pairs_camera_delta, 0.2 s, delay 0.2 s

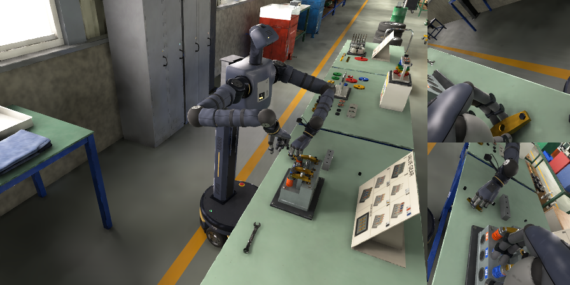R 276 31 1363, -2 85 52, 78 -31 54, 26, tips 15 26 125, 24 68 125, 6 67 125, -10 41 66, -21 39 60. L 457 78 1718, -3 85 52, 84 -27 48, 17, tips 15 -30 125, 24 -61 126, 7 -62 126, -10 -40 66, -21 -39 59. Base. Camera 1823, 3 -85 -53

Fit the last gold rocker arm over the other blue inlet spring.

R: grip=+1 thumb thumb_x=+0 thumb_y=+0 thumb_z=+0 index index_x=+0 index_y=+0 index_z=+0 middle middle_x=+0 middle_y=+0 middle_z=+0 ring ring_x=+0 ring_y=+0 ring_z=+0 little little_x=+0 little_y=+0 little_z=+0 | L: position x=-1 y=-1 z=-1 grip=-16 thumb thumb_x=+1 thumb_y=-19 thumb_z=-6 index index_x=-2 index_y=+10 index_z=-3 middle middle_x=-1 middle_y=+8 middle_z=-3 ring ring_x=+0 ring_y=+0 ring_z=-5 little little_x=+1 little_y=+0 little_z=-4 | base forward=+0 left=+0 turn_left=+0.0
